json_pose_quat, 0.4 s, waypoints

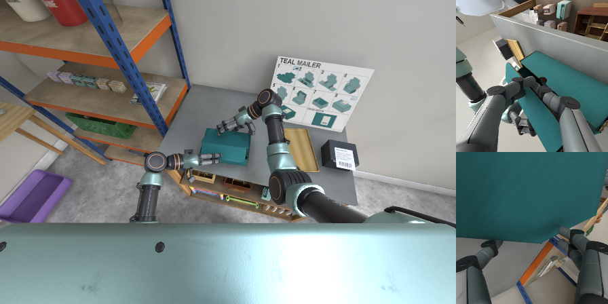R 570 7 102, -2 68 -73, -48 64 61, 90, tips 0 -57 145, 12 50 147, -12 50 146. L 426 46 104, 31 -86 -42, 38 51 -77, 0, tips 0 5 144, 12 -3 145, -12 -18 146. Base. Head 0 60. Camera 120 1 687, 50 0 -87, 0 -100 0
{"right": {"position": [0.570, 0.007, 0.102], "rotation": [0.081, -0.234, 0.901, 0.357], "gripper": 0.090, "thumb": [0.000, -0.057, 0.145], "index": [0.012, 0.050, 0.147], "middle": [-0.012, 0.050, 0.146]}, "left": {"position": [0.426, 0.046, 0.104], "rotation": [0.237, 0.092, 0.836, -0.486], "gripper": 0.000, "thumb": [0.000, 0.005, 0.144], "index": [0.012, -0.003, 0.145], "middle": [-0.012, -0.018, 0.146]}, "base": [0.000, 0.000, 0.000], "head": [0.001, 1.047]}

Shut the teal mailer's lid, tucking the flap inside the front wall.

{"right": {"position": [0.566, 0.009, 0.102], "rotation": [0.075, -0.227, 0.902, 0.361], "gripper": 0.072, "thumb": [0.000, -0.038, 0.145], "index": [0.012, 0.050, 0.146], "middle": [-0.012, 0.051, 0.146]}, "left": {"position": [0.430, 0.045, 0.104], "rotation": [0.239, 0.089, 0.839, -0.481], "thumb": [0.000, -0.006, 0.138], "index": [0.012, 0.004, 0.142], "middle": [-0.012, -0.005, 0.142]}, "base": [-0.001, 0.001, 0.000]}
